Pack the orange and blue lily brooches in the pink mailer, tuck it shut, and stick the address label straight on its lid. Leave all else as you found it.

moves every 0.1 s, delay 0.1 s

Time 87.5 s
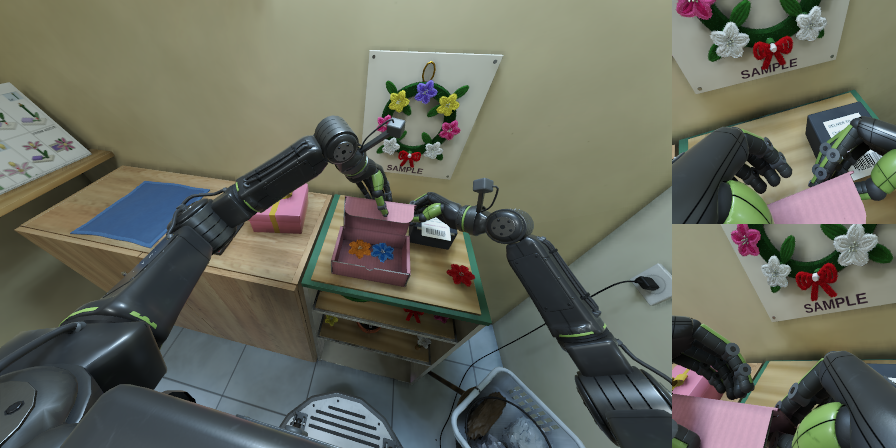C546 R543601356414550510512502599001t515532624i520548625m504549624r488550620l472549610e604604259 L532593355543584466476475406052t513490624i521423625m504423625r487423622l472421609e438577322

L500506501490500503500t500494500
L500504500495500502500t500492500
Lt500491499
Lt500491499
Rm501484490r500497499 Lt500490499
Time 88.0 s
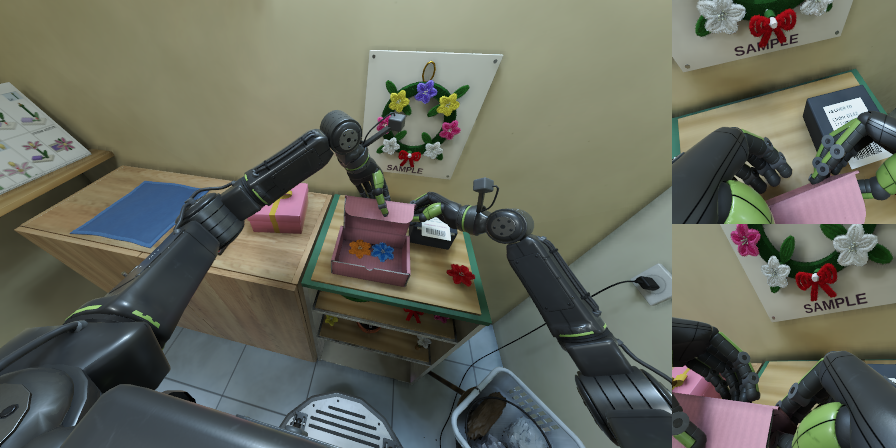C546 R543600356414550510512502599001t515533624i520548625m504549624r488550620l472549610e604604259 L532594355540580455477462411050t514488625i521423625m504423625r487423622l472421609e443575323

hold
Lt501491500
Lt501491500
Lt501491499
Lt501491499
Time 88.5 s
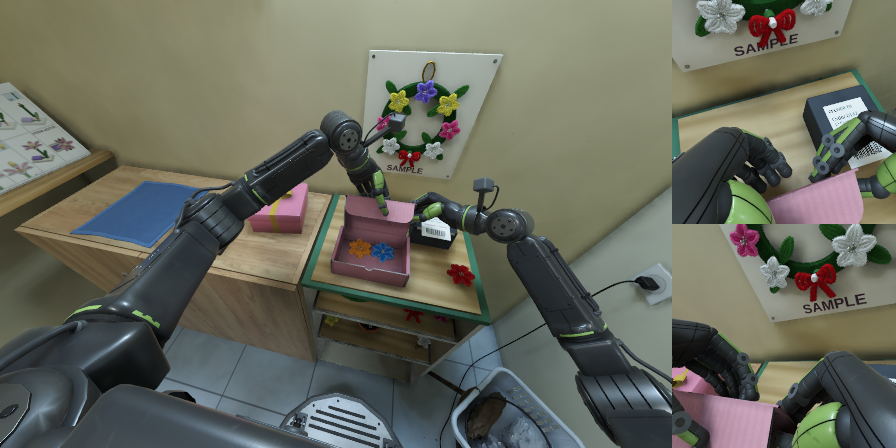C546 R544600356414550510513502599001t515533624i520549625m504549624r487550620l472549610e605604259 L532594355540580455477462411046t514484625i521423625m504423625r487423622l472421609e443575323

hold
hold
L498499498t501495500i500504500m500504500r500505500l500506500
R498499497501500500500 L497498496501499501500t501499500i500509500r500506500l500507500
R497499495504500499500t504534485r501497499 L496498493504499502500i500504500m500505500l500507500
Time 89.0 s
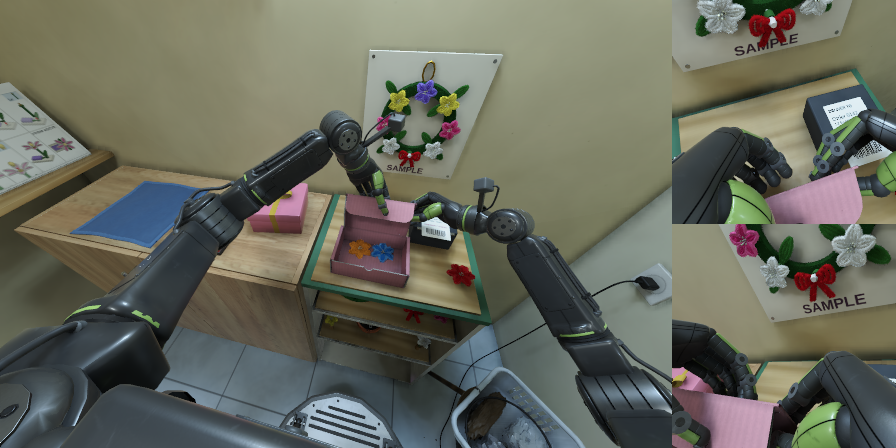C546 R544600356414550510513502599001t515533624i520549625m504549624r488549620l472549610e604604259 L532594355540580456477462410042t515482624i521425625m504425625r487425622l472423609e442575323

R497499493507500499500 L496498489507499501500t500501500i500504500m500505500r500505500l500505500
R496500490511500498500 L495501485512500500500i500503500
R496500488515500496500 L495504483515500499500t500493499i499502500m499500500r500502499l500503500
R496501487516500496500 L496505482516500500500t499491499i499502500m500499500r500503499
R496502487516500496500 L496506482517501501500
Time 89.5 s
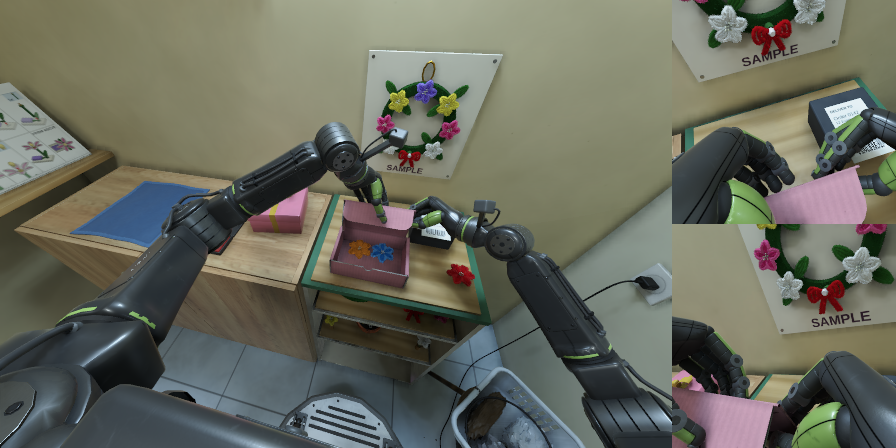C546 R542601352416551520512481598001t515533624i520549625m504548624r488549620l472549610e605607252 L530595349540587472478480405037t516483624i521431625m504430625r487429622l472430609e436577322

R497504487516500496500 L497508483517501501500r500501500
R497505487516500496500 L497509483517500501500
R497506488515500497500 L496510484517499501500
R497506488515500497500 L497511484517499502500
R497507489514499496500 L497513485517499502500r500502499
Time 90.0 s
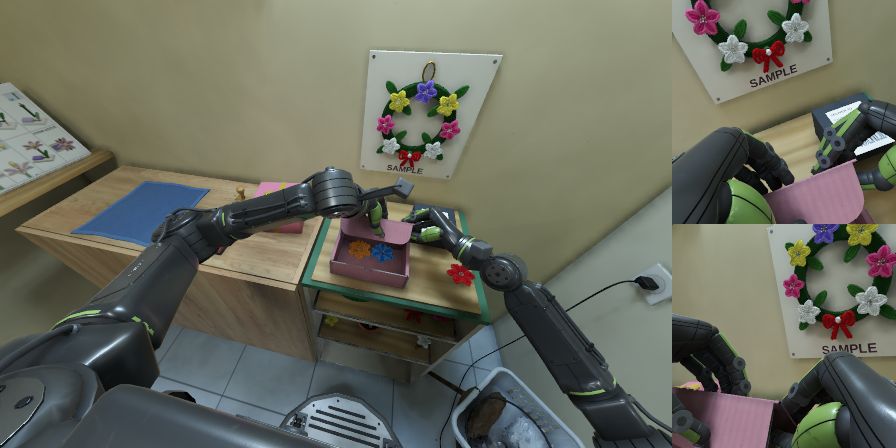C546 R541603347420548535510453588001t516533624i520549625m504548624r488548620l472549610e605612242 L529599342539592501477510403033t516479624i520432625m504429625r487429622l472431609e431582319

R497508490513499496500 L497513487517499501500
R498509490513498495500 L497514488517499501500e497511494
R498509491512498494500 L497514489515498501500r500501500e499511495
R499506495507498496500e492509493 L498509493510499501500
Lt500494499i500503499m500503499l500503500
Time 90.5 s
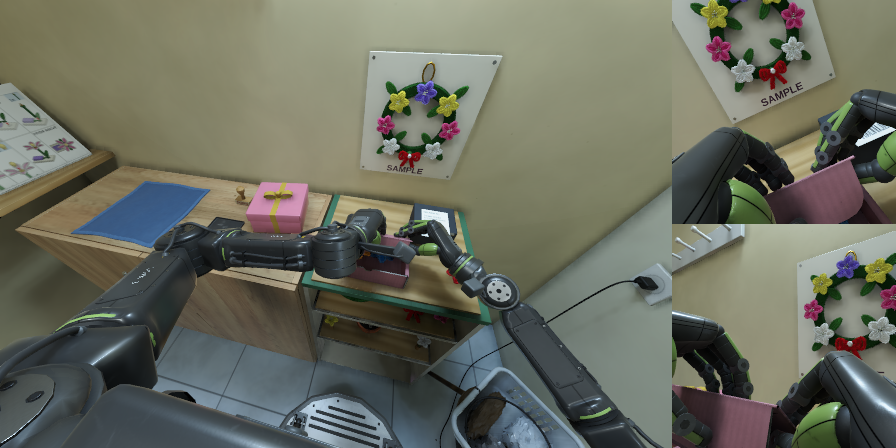C546 R540606342423545544503432574001t516533624i520549625m504548624r488549620l472549610e604615235 L527605336538588527479537410033t516478624i520432625m504429625r487429622l472431609e430587317

hold
Lm500503500
Lr500502499l501500500
Rt502526490i499488495m501488493
Rt500509498i500496499m500496498r500499500 Lt499494499i500502500
Rt500499500i500501500m500501500r500501500l500501500 Lr500501500
Rt500497500i500504500m500503500r500504500l500504500
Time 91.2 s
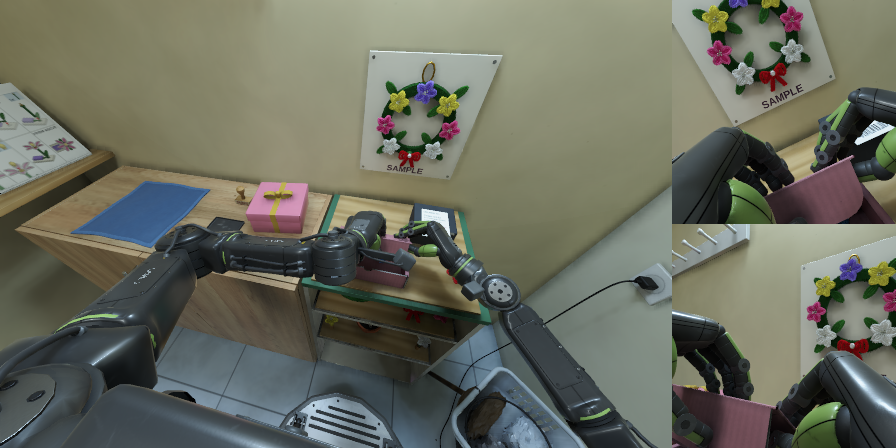C546 R540606342422545544502432573001t516532624i520549625m504548624r488549620l472549610e604616235 L527605336538588529478539410031t516478624i520433625m504430625r487429621l473433609e430588316

Rt500496499i500506500m500505500r500505500l500505500
Rt500490499i500519500m500514500r500514501l500516500
Ri500521499m500517501r500511501
Rt499495499i500515499m500512501r500511501l500509500
Ri500504500r499506501l500506500
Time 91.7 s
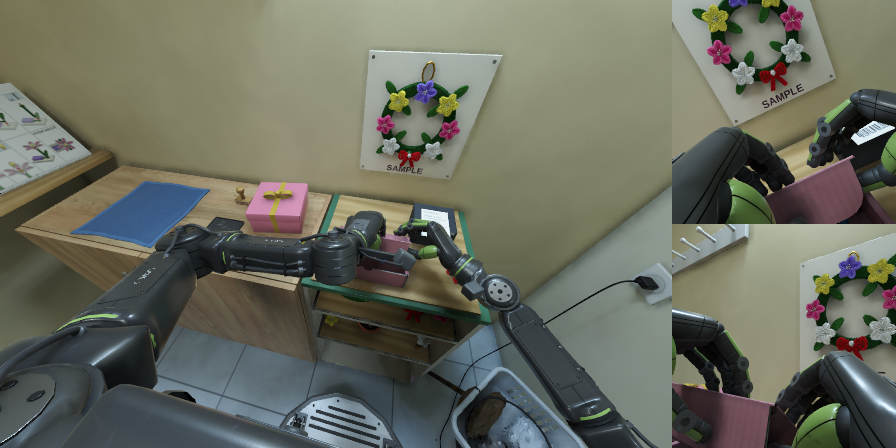C546 R540607342422546544502432574026t515521624i520564625m504561624r488560621l472562610e604616235 L527605336538588529479539410031t516478624i521433625m504430625r487429621l473433609e429588316

Rt500501499i501498500
Rt500502500
Rt500503500i500498500r500501500
Rt500504500
Rt501505500
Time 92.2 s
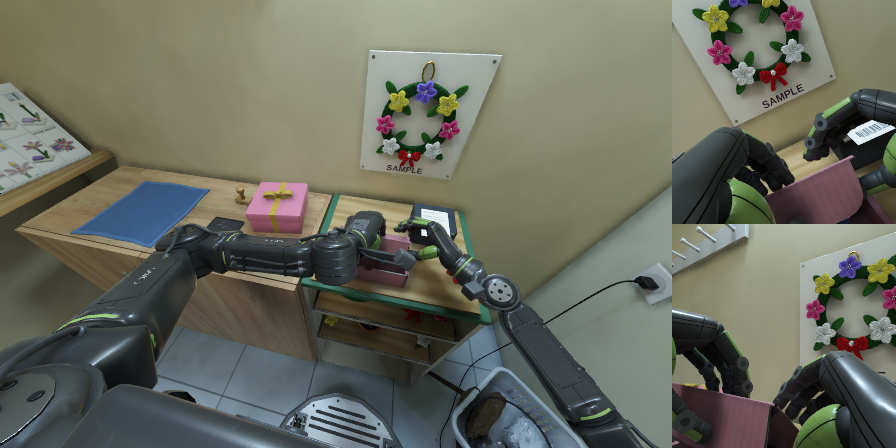C546 R540607342422546544502432574032t514520624i521567625m504566625r487566622l472568610e604616235 L527605336538588529479539410031t516477624i521433625m504430625r487429621l473433609e429588316

Rt501505500
Rt501505500
hold
Rt501505500
hold
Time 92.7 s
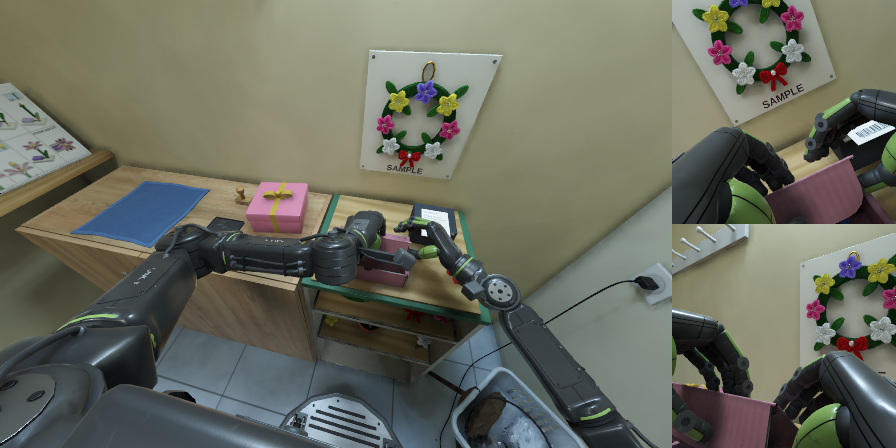C546 R540607342422546544502432574029t515523624i521566625m504566625r487567622l472568610e604616235 L527605336538588529479539410031t516477624i521433625m504430625r487429621l473433609e429588316

hold
hold
R501498499500500499500t500503500
R504497499500498498500
R508497498499496496500
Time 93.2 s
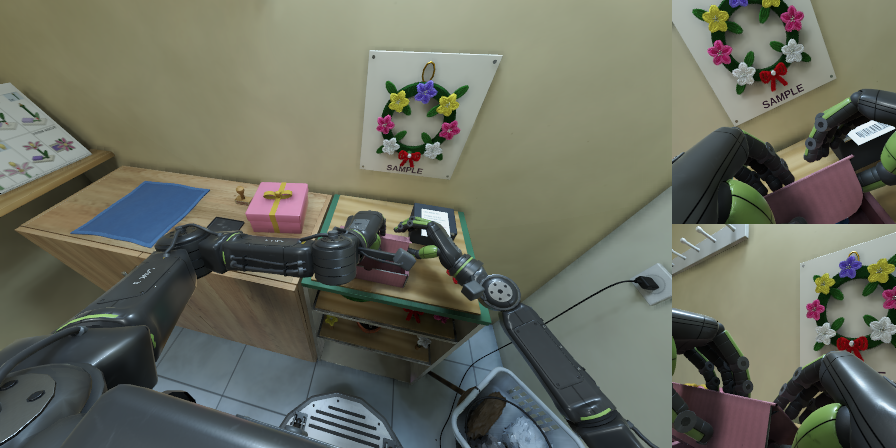C546 R540607342423546544501432574027t515525624i521566625m504566625r487567622l472568610e604615235 L527605336538588529479539410031t516477624i521433625m504430625r487429621l473433609e429588316

R511497497499496495500t500502500
R516495496499495494500
R520494495498494494500
R527491495498494494500t500500499
R530488496499495495500t500501500 L499501498501500500500
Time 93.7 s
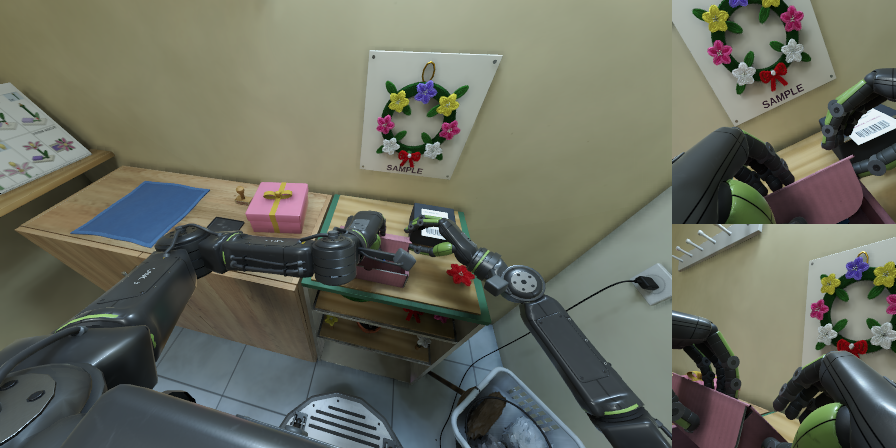C546 R548605340424554536489434575025t515526625i521566625m504566625r487567622l472568610e609611235 L527605336538588529479539410031t516477624i521433625m504430625r487429621l473433609e429588316

R531483502499497496500 L499504494506500499500
R529481506499497497500 L498507490512501499500
R523482508 L497511489516500499500
R516486507500499498500 L497515489517499499500
R508492503 L498516490517499498500i500504499m500504498l499499500e499516490
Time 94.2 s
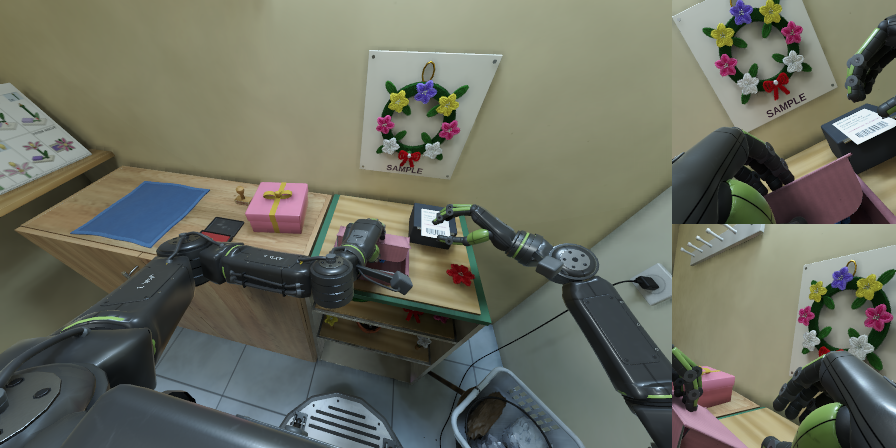C546 R562598341425559530480437575024t515527625i521566625m504566625r487567622l472568610e614605238 L527607334539584539479549416031t516477624i521432625m504430626r487429622l473433609e429593313

L498515492515500497500
R499499500 L498512494512501497500
L498509495509501498500
L499505497505500499500
hold
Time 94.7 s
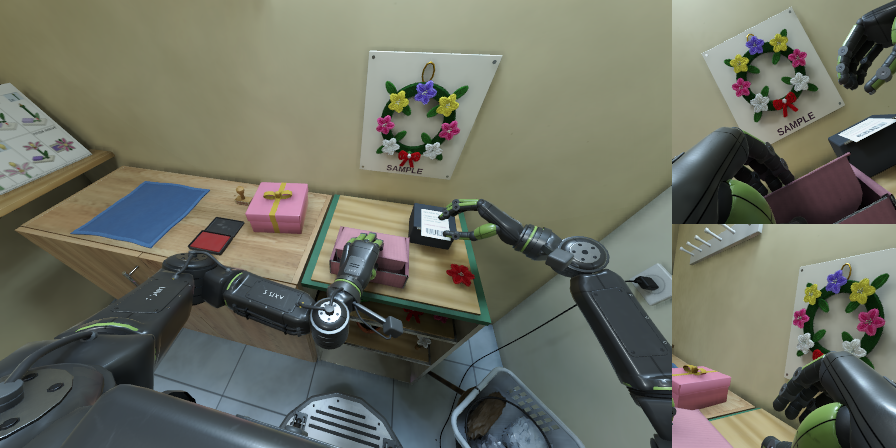C546 R566596343426560530479437575024t515527625i521566625m504566625r487567622l472568610e615603240 L526614331542569560483570431031t516477624i521432625m504430625r487429621l472432609e427600309

R499499499
hold
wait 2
L499498498493498502500t499498500i500502500m500502500
L500496496485497504500t500499500i500500501m500501500r500500501
L500497494481497506500t500502500i500498500m500498500r500498500l500498500e512494508
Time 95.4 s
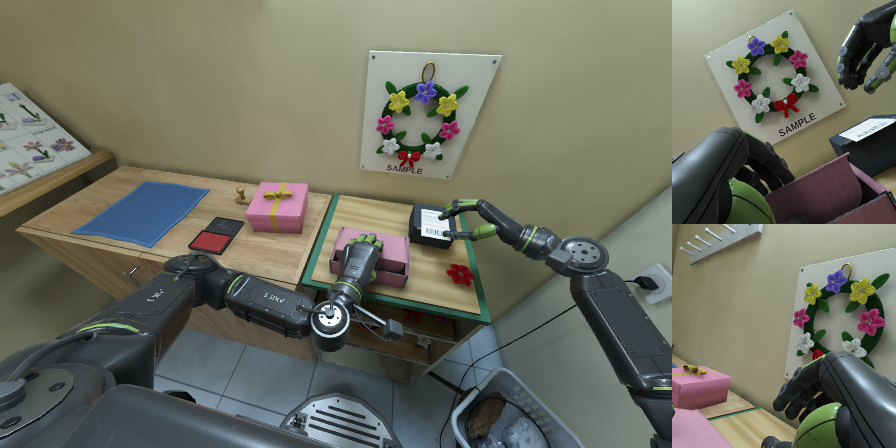C546 R566596343426560530479437575024t515527625i521566625m504566625r487567622l472568610e615603240 L526614331541569559483570430030t516476624i521432625m504430625r487429621l472432609e428600309

L499500494482498507500t501503500i500496500m500496500r500496500l500495500e512493508
L499502495482498507500t500504500i500496499m500497499r500496499l500495500e511494507
L499503496482498507500t500504500e511495506
L500503498482498507500t500501500e511494506
L500503499482499507500
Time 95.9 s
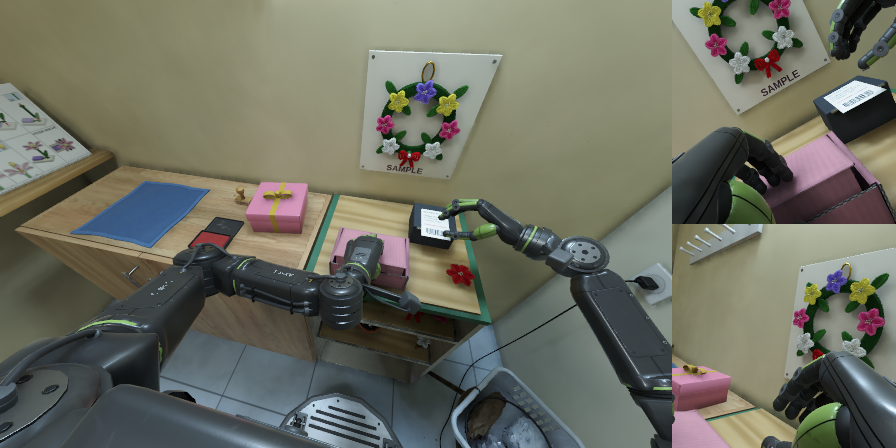C546 R566596343426560530479437575024t515527625i521566625m504566625r487567622l472568610e615603239 L525615328528590534479540411041t516481624i521427625m504422625r487424621l472427609e434597312

L499503499485499506500m500503499
L499505499490499505500
L499505499495499504500m500504500
L499503499m500504500
L499502499
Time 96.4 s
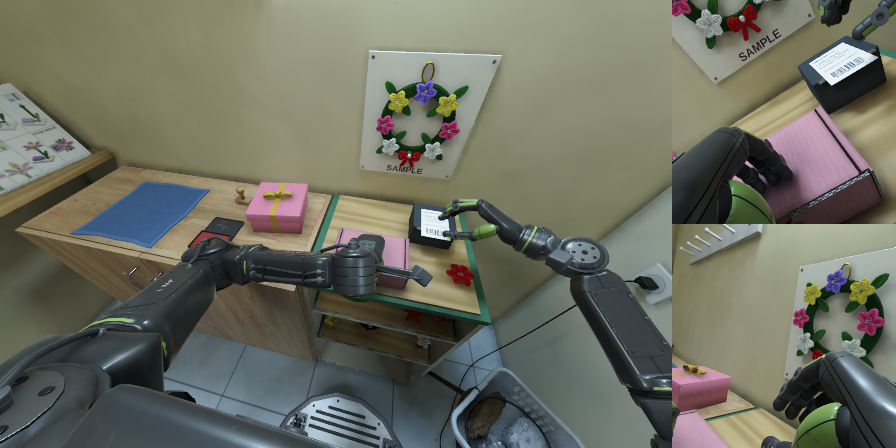C546 R566596342426560530479437575024t515527625i521566625m504566625r487567622l472568610e615603239 L525618327518598513478517404041t516481624i521427625m504423624r487424621l472427609e438595314

hold
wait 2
Rt499499500i500502501m500499500
Rt499491502i499512503m500493496r500495497l501499499
Rt499477502i497526502m501481478r501481485l504487494
Rt500466499i495533498m502479461r503472463l506475480
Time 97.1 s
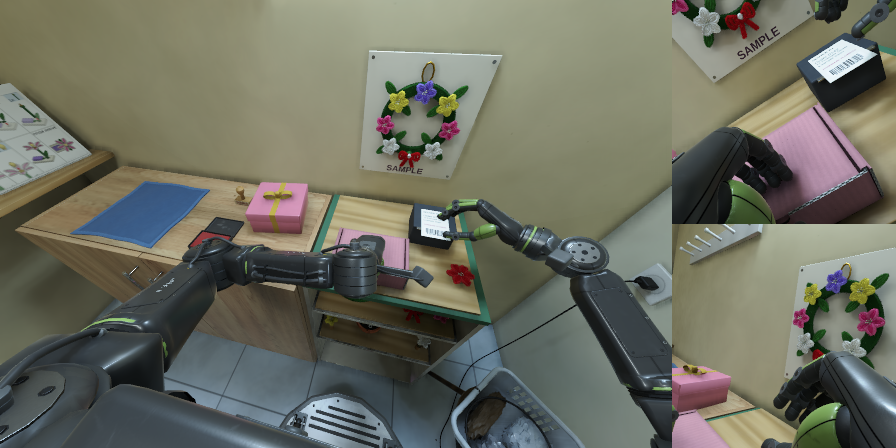C546 R566596342426560530479437575030t515523626i520573627m504562623r487564620l473567609e615603239 L525619327517598513478517404040t516481624i521427625m504425625r487424621l472427609e439596314

Rt501469497i496527496m502485460r503479454l506473462 Lm500502501
Rm501496471r501493464l505485457
Ri499506498m500500487l502495473
Rt500497499m500500494r500500495l500500486
Rr500500498l500500496
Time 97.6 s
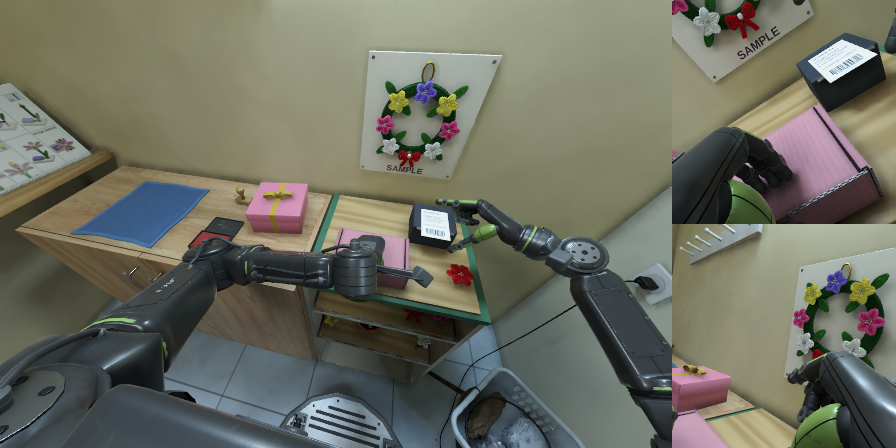C546 R566596343426560530479437575071t515489623i516604624m506544576r490540570l479539563e615603239 L525619327517598513478517404040t516481624i521427625m504425626r487424621l472427609e439596314

R499498499500501498500t500516501i500490501r500500496 L499497499t500498499i500502500m499503499r500502500l500502500
R499497499501503493500i500488501 L499491500t500498500
R498495499501507487500t500514500i500488500 L497485501500501499500t500499500i500499500r500501500l500498500
R498494498501510482500t500511500i500490500 L495483502499502499500m500499500l500495500
R497494497502511479500t500514500i500489500 L492483505499502498500t499501501m501498501
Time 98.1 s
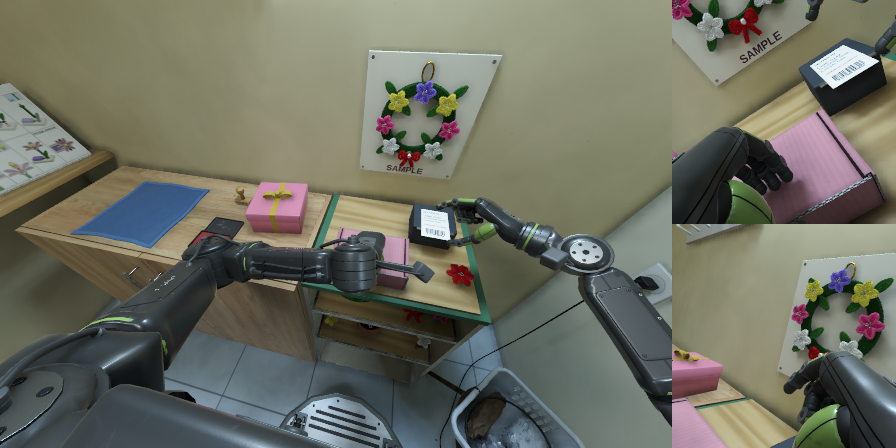C546 R566596343437569535476440576048t515504624i515590625m506543575r490540566l479539560e617600238 L525615327518598513477517404036t516479624i521427625m503428625r487425621l472427609e439595314

R497494497503512477500t500514500i500488500 L489482507498503497500
R496495498503513477500t500511500i500489500 L485482510496505497500
R496497498503515479500t500499500i500496500 L482483512496506497500t500501500m500499500
R495500498504518482500t500507499i500491499m500500499r500500499l500500499 L480484513496506496500e469487498
R494503497506521485500t500501500i500495500m501500500r500500499l500501500 L479484514495507496500
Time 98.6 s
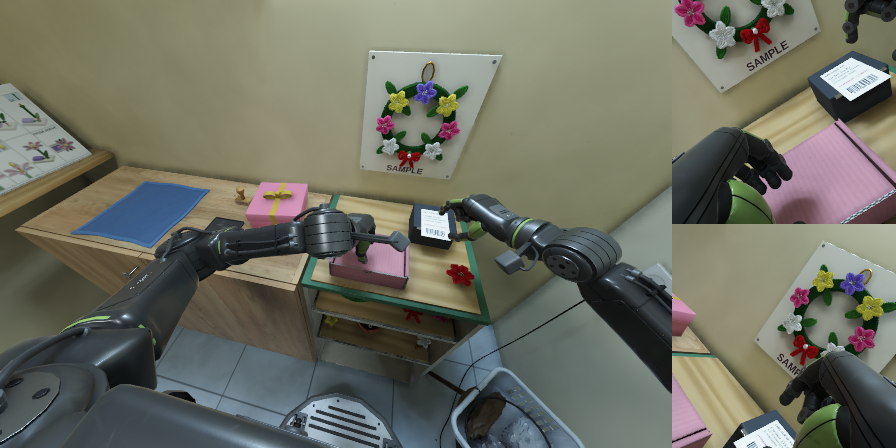C546 R566595342479584549472447580028t515517624i516576626m506543574r490540566l479539560e623591238 L518606332523597505470512405040t515480625i521426625m504426626r487425621l472423609e429590315

R493507497508523489500t500503500r500501500 L479484514495507496500
R492510496509524494500t500503500i500496500r500501500 L479484514495507495500
R491513495510525497500t501518496i502482495m500500498r500500498l500500498 L481486513496506495500
R490515494511525499500t500505499i500495499m499500500r500499500l500499500 L483487512497505496500
R489516494511525500500t499497501i499505501e448540498 L485489510497505497500
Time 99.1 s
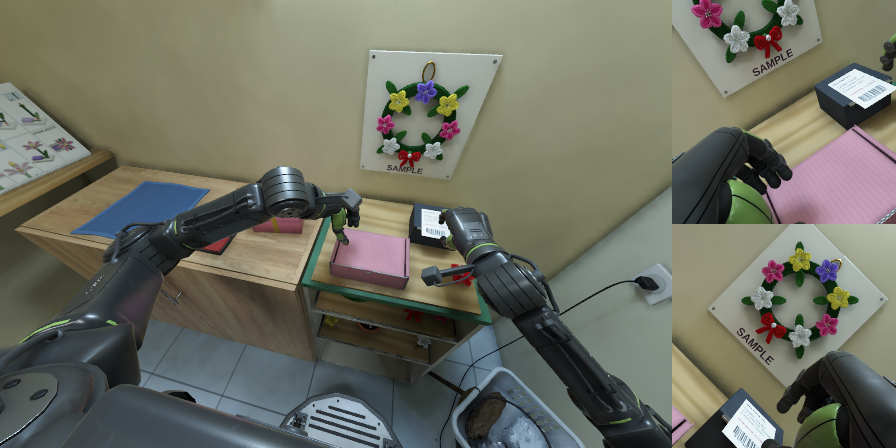C546 R564599341514576563499436577008t516529623i517562623m507543573r490540565l478540559e608610242 L508599339530595494459507409040t515481624i521426625m504425625r487425621l472423609e414584312

R489517495510525500500t499491502r500500501e449534498 L487490509497505497500
R490517496510524500500i499507501 L491493506498503498500
R490516496510523500500
R492515498510521499500
R496514502508517499500 L501499499
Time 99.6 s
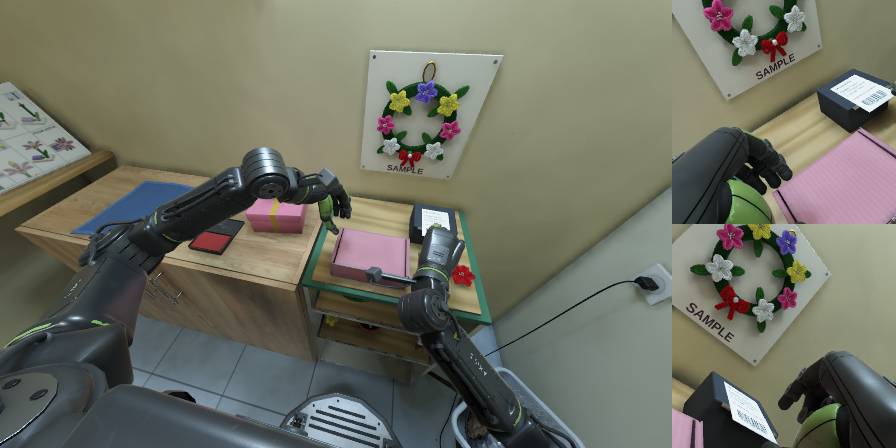C546 R559607339541564565530423556020t515523624i515571625m506543574r490540566l478539559e581627241 L504595343533594489454505411040t515481624i521426625m504425625r487425621l472423609e408581309

R502513507505511499500
R506511510503506500500
R507508509502503500500
R504503504
R502500500
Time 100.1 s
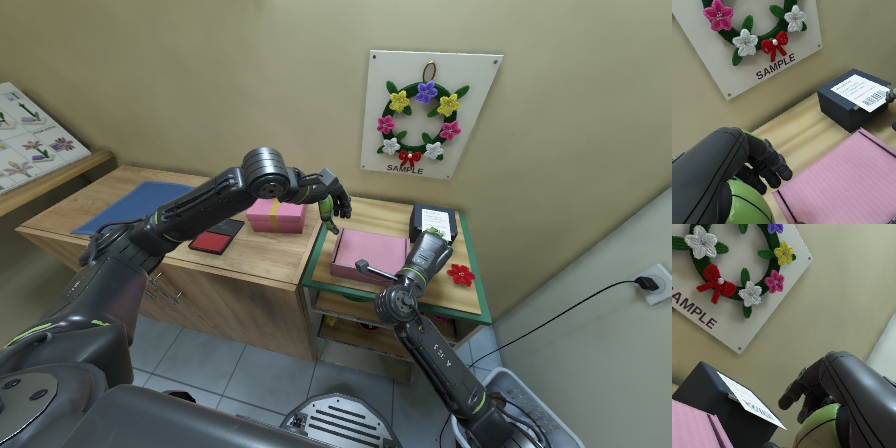C546 R561613343552559562537419545020t515522624i515571625m506543574r490540566l478539559e571630243 L504595343533594489454505411040t515481624i521426625m504425625r487425621l472423609e408581309

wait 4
L501500499
R501499499
hold
hold
hold
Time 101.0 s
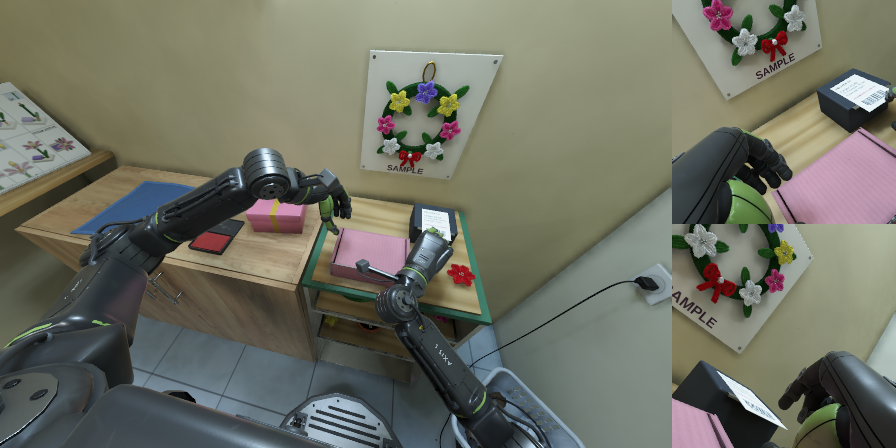C546 R561614343552559562537419545020t515522624i515571625m506543574r490540566l478539559e572629243 L504596343533594489454505411040t515481624i521426625m504425625r487425621l472423609e408581309

R505502506500501500500
R509504513
R510503516 L501499499
R510502515e505495511
R509501512
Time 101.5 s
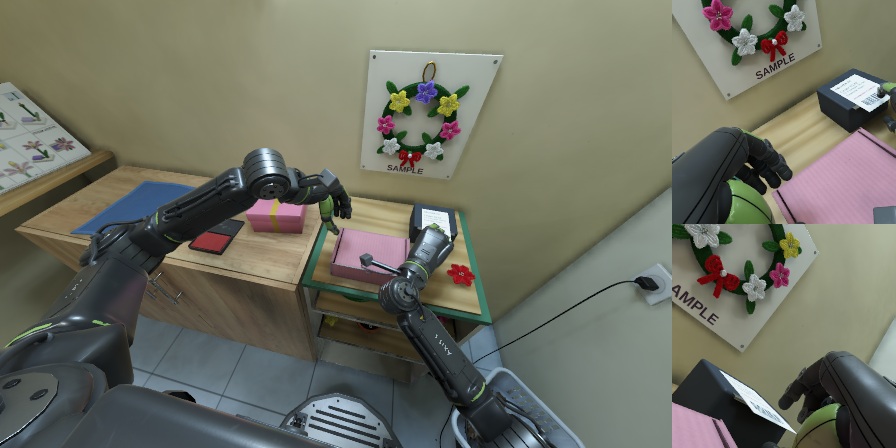C546 R565615349552559562538419545020t515522624i515571625m506543574r490540566l478539559e572629245 L504596343533594489454505411040t515481624i521426625m504425625r487425621l472423609e408581309

R508500509
R505499505
hold
hold
R500499498500501500500
hold
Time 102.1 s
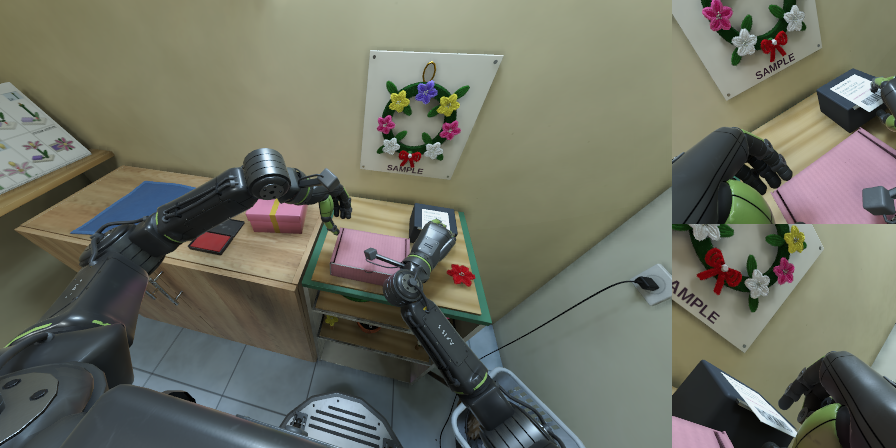C546 R567615352552559562538419545020t515522624i515571625m506543574r490540566l478539559e574627248 L504596343533594489454505411040t515481624i521426625m504425625r487425621l472423609e408581309

hold
Rt500505500i500495500
hold
Rt500505500i500495500
Rt500504500i500495500
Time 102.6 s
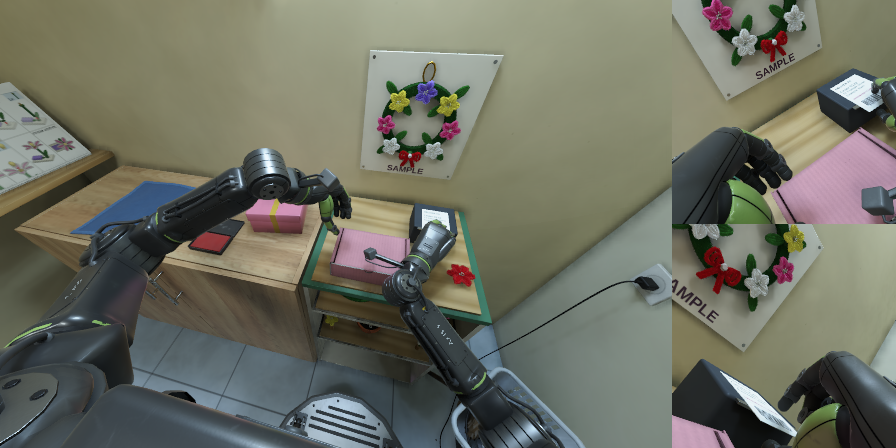C546 R567615352553559561538419545015t515526624i515568625m506543574r490540566l478539559e573627248 L504596343533594489454505411040t515481624i521426625m504425625r487425621l472423609e408581309

Rt500504500i500495500
Ri500495500
Rt500504500i500495500
Rt500504500i500495500
Rt500504500i500495500
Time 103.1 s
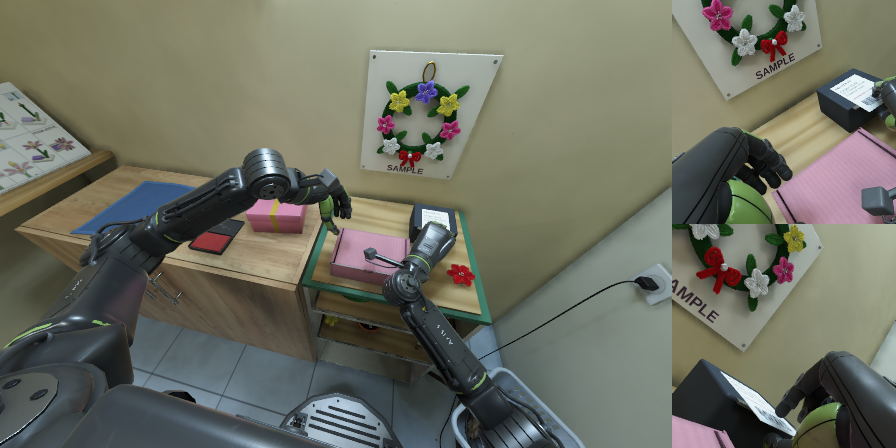C546 R567615352553559561538419545007t515530624i516562626m506543574r490540566l478539559e573627248 L504596343533594489454505411040t515481624i521426625m504425625r487425621l472423609e408581309

Rt500504500i501494500
Rt500504500i501494500
Rt500504500i501494500
Rt500501500i500498499
Rt501504499i501494498m500500499
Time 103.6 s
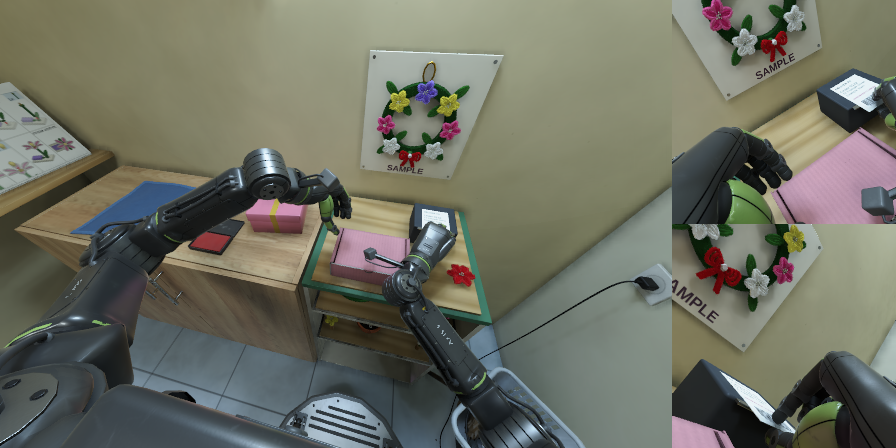C546 R567615352553559561538419545000t515536625i516555626m506543574r490540566l478539559e573627248 L504596343533594489454505411040t515481624i521426625m504425625r487425621l472423609e408581309

Rt501509497i502491496m500500497r500500497l501501497
hold
R501498499i501490497m500500497r500500497
R500494500m500500497r500500497l501500498
R501488500m501500497r500500497l501500498
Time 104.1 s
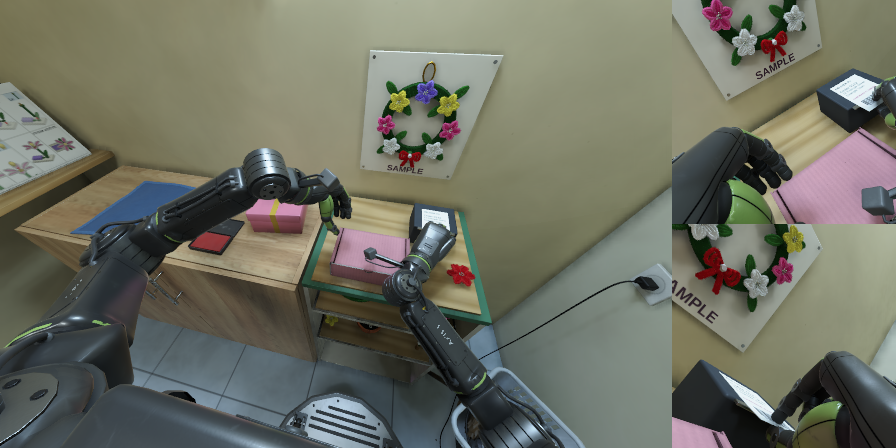C546 R567615352553559561538419545000t516538624i517554626m506543571r490540563l479540557e573627248 L504596343533594489454505411040t515481624i521426625m504425625r487425621l472423609e408581309

R501481500m501500497l500500498e507494510
R501475501m500500497r500500497l500500498e513490516
R501467503t500506498m500500497l500500498e509489519
R502463504499499500500m500500497r500501497l500501498e503490519
R501466504495495500500m500500497l500501498e504490517
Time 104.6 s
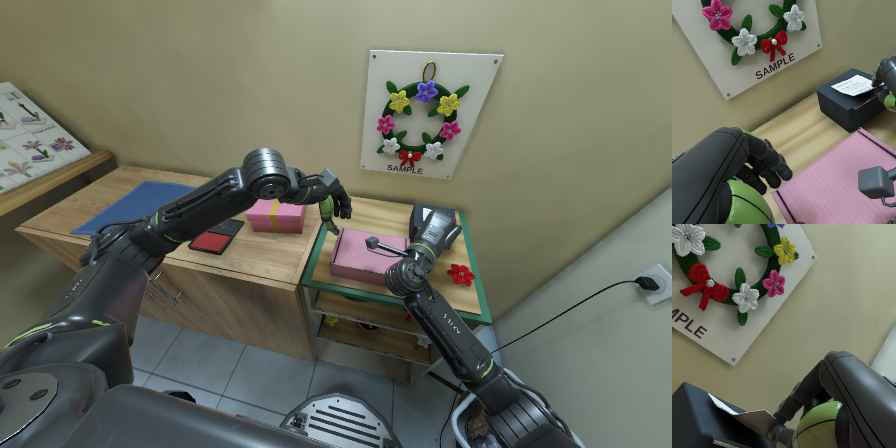C546 R567604353553559561538419545000t515539623i517550625m506543567r490540559l479540554e576624255 L504596343533594489454505411040t515481624i521426625m504425625r487425621l472423609e408581309

R499473503490491499500m500501498e508489514
R497479500488488497500m500501498r500501499l500501499
R495484498488487497500
R493489497488486497500
R492491497488486497500t501506498m500501500r499501499l500501499
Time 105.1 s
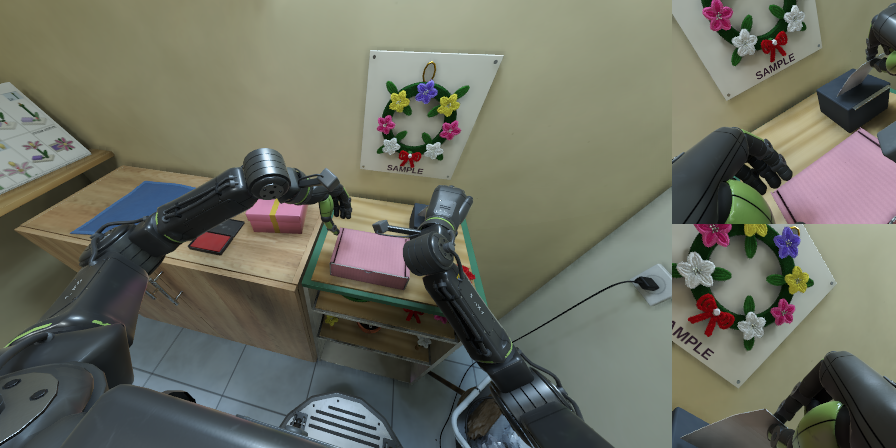C546 R566592355545567559526427563000t515539623i517551625m507544563r490541557l478541552e581618261 L504596343533594489454505411040t515481624i521426625m504425625r487425621l472423609e408581309

R491492497489486497500
R491493496490485497500
R490494495490485498500
R489495495490485498500
R489495495491484498500
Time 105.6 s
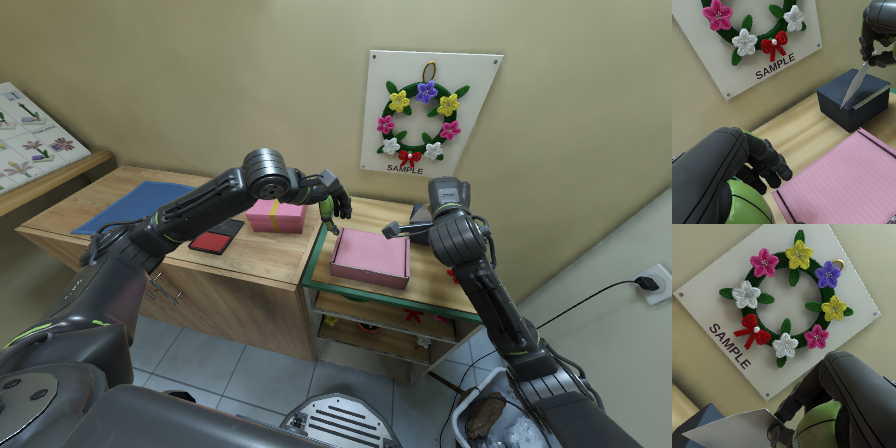C546 R560589353534577554503442581000t515540623i517551625m507545563r490542556l478542551e587613265 L504596343533594489454505411040t515481624i521426625m504425625r487425621l472423609e408581309

R488496495491483498500
R488498495492483499500e513488504
R488498495492483500500
R488499495493483500500
R488499495494482500500
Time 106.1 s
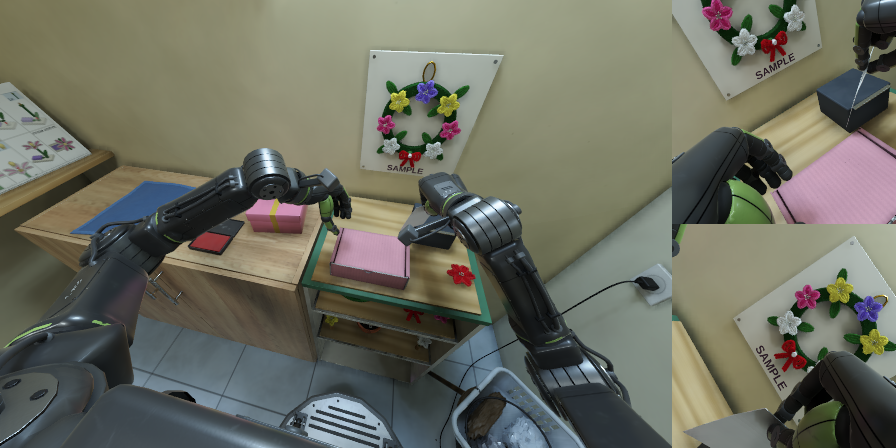C546 R554588351522584550478454586000t515540623i517551625m507545563r490542556l478542551e593607267 L504596343533594489454505411040t515481624i521426625m504425625r487425621l472423609e408581309

R488500495494482501500
R488500495495482502500
R488500495496482503500
R488501494497482503500
R488501494498482504500
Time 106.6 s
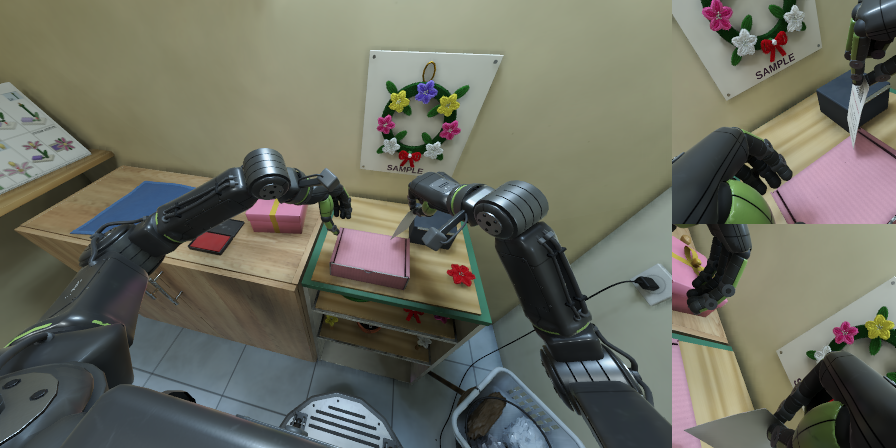C546 R546588348503589545448464577000t515540623i517551625m507545563r490542556l478542551e597603268 L504596343533594489454505411040t515481624i521426625m504425625r487425621l472423609e408581309

R487501495499482506500
R487501495500483507500
R487502494501483508500
R488502494503484509500
R488502494505486511500
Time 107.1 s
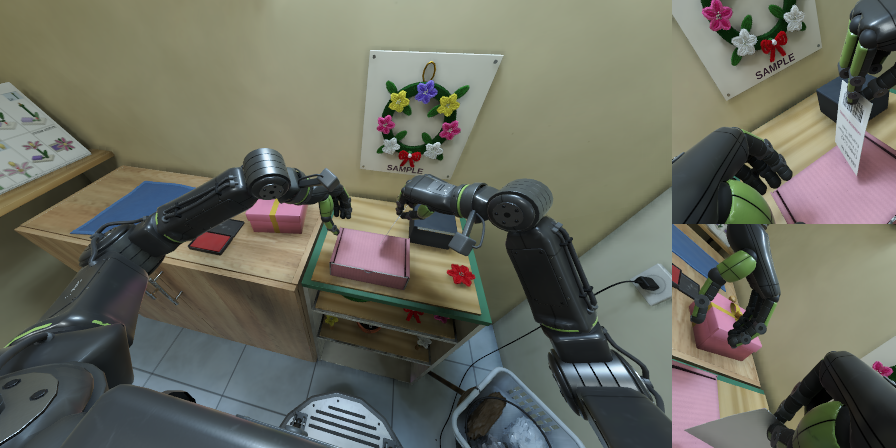C546 R538589345480589541429458557000t515540623i517551625m507545563r490542556l478542551e598604266 L504596343533594489454505411040t515481624i521426625m504425625r487425621l472423609e408581309

R487502493507488512500
R487502493509490513500
R486503493510492514500
R487503494511494514500
R488503494511496513500
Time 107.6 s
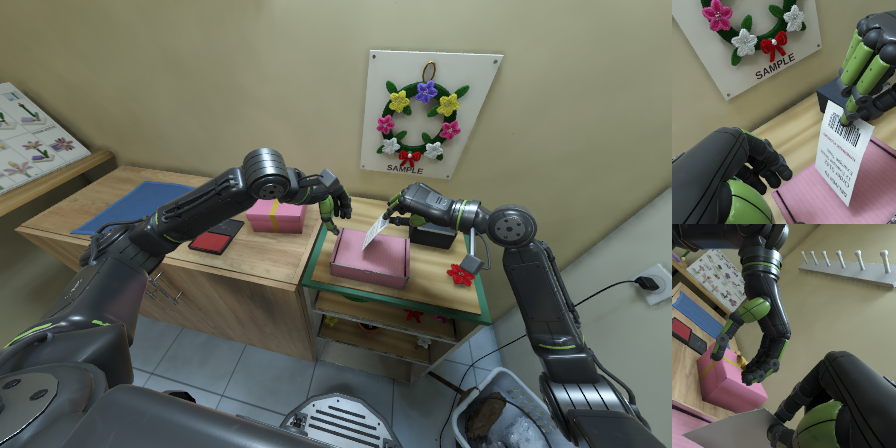C546 R530590343452575545431436534000t515540623i517551625m507545563r490542556l478542551e594613258 L504596343533594489454505411040t515481624i521426625m504425625r487425621l472423609e408581309

R488503494511498512500
R490503495509500510500
R493501496506500507500
R496500497504500504500
hold
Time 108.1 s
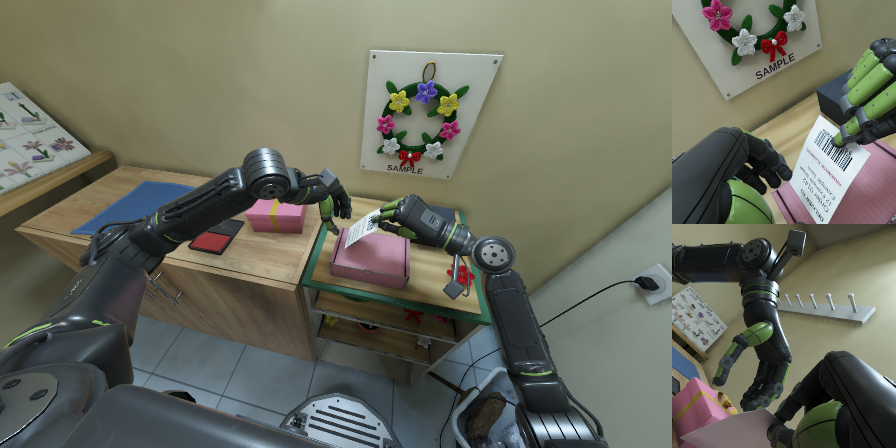C546 R524591341437555554445419519000t515540623i517551625m507545563r490542556l478542551e586622250 L504596343533594489454505411040t515481624i521426625m504425625r487425621l472423609e408581309

R501499499500500500500
R501499499
R501500499
R503506498499499499500
R506512497497498498500
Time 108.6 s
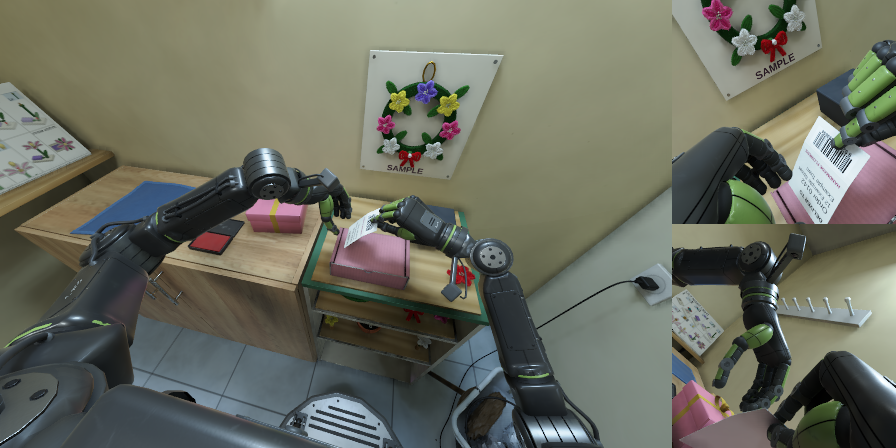C546 R523591341437554555446418518000t515540623i517551625m507545563r490542556l478542551e585623250 L504596343533594489454505411040t515481624i521426625m504425625r487425621l472423609e408581309

R509515497497498498500
R510516497498498498500
R511516497
R511515496
R511514496
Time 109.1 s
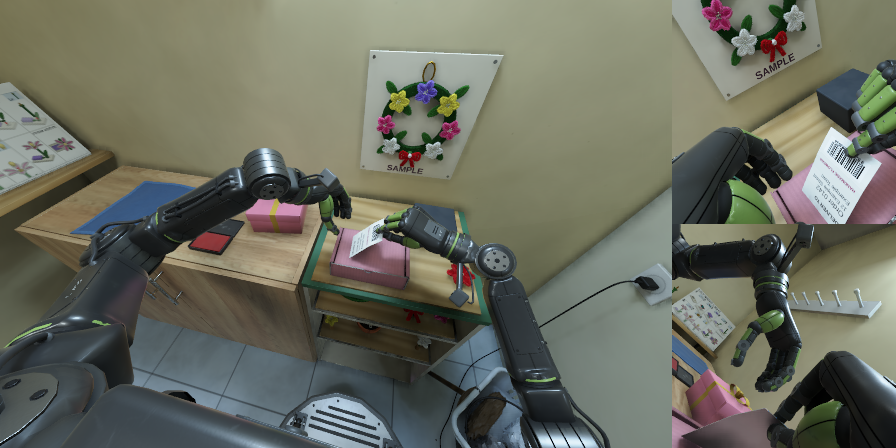C546 R527599340437558551443420520000t515540623i517551625m507545563r490542556l478542551e587623247 L504596343533594489454505411040t515481624i521426625m504425625r487425621l472423609e408581309

R510511497
R506507498
hold
hold
hold
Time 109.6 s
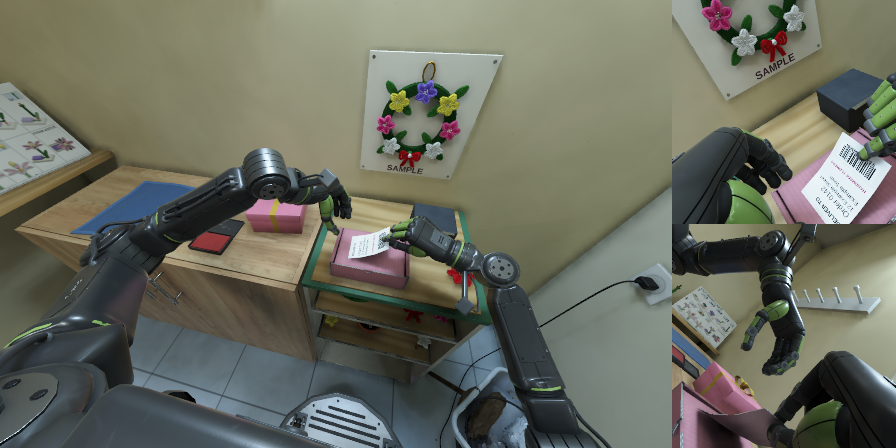C546 R532605339436558551443420520000t515540623i517551625m507545563r490542556l478542551e587624243 L504596343533594489454505411040t515481624i521426625m504425625r487425621l472423609e408581309

hold
R502503497500501500500 L506504498501498502500
R504509496500502500500 L513510498501495505500
R505512496500502500500 L520516497502491507500
R504512497 L525520497503489509500
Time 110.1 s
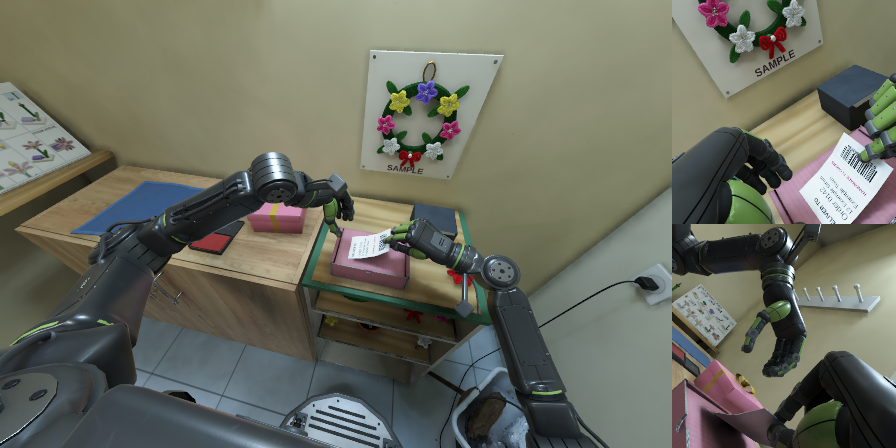C546 R533607338437558552443420521000t515540623i517551625m507545563r490542556l478542551e587625242 L507598343530595490457504410040t515481624i521426625m504425625r487425621l472423609e412582311

R503510498500501500500 L526521496504488509500
R503508498 L524520497504489509500
L518520497503492507500
R500501499 L511520498502495504500
L504519499
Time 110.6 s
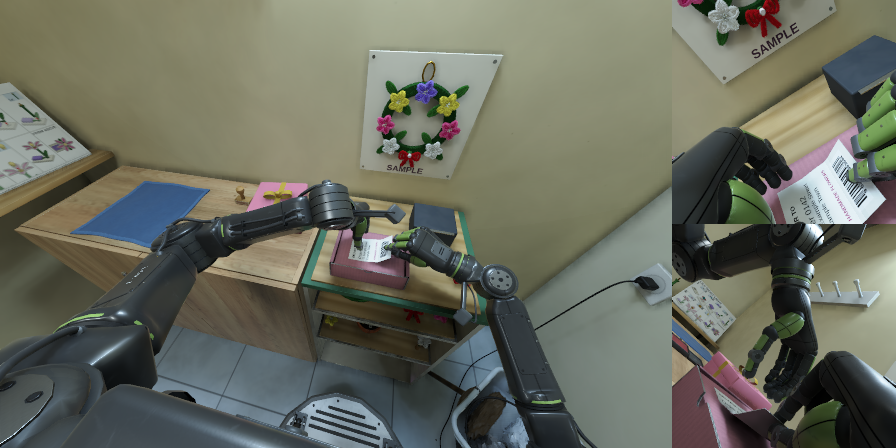C546 R534612337438558553444420522000t515540623i517551625m507545563r490542556l478542551e586626239 L517608342517599500474505404040t515481624i521426625m504425625r487425621l472423609e430587317

L500516499e499505497
L499512499500500500500
L499507499
L500503499
hold
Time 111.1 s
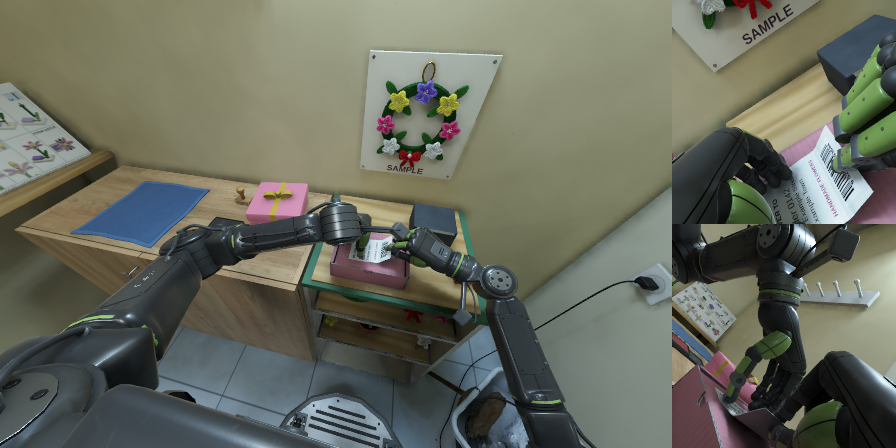C546 R534612338438558553444420522000t516540623i517551625m507545563r490542556l478542551e586626239 L519617342515599501477505403040t515481624i521426625m504426625r487425621l472423609e431590316

hold
hold
hold
R499498500
hold
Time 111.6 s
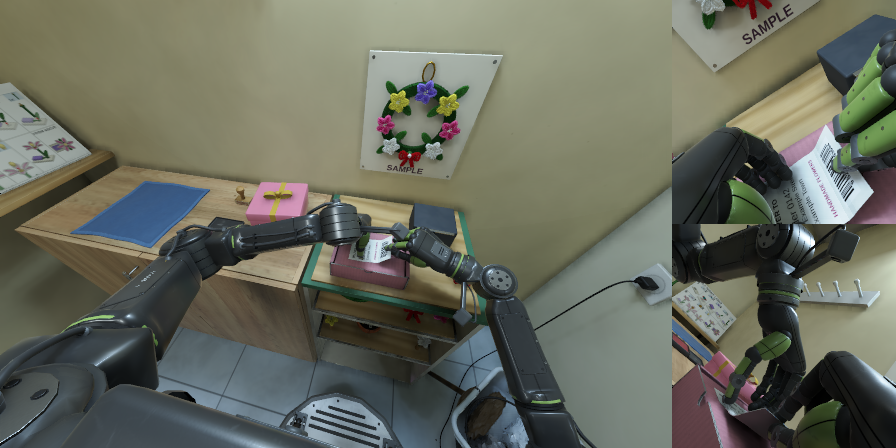C546 R534612338438558553444420522000t516540623i517551625m507545563r490542556l478542551e586626239 L519617342515599502477505403040t515481624i521426625m504426625r487425621l472423609e431590316

R499499499 Lt500499500
R499499499
hold
Rt501504499i501495498r500501500
Rt500501500i500498500 Lm499499501
